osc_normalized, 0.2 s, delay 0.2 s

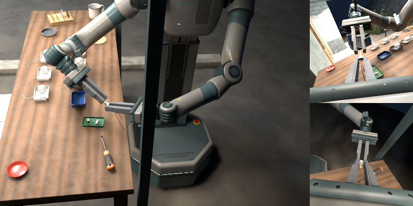R 462 -443 200, 44 70 -56, 89 -44 15, 18. L 480 -418 170, -42 -89 -20, -88 45 -15, 16. Camera 1546 -446 1148, -73 15 -67, 15 99 6

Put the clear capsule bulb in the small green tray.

[0.006, 0.009, -0.009, -0.151, 0.075, -0.036, 0.71, 0.000, 0.000, 0.000, 0.000, 0.000, 0.000, 1.00]
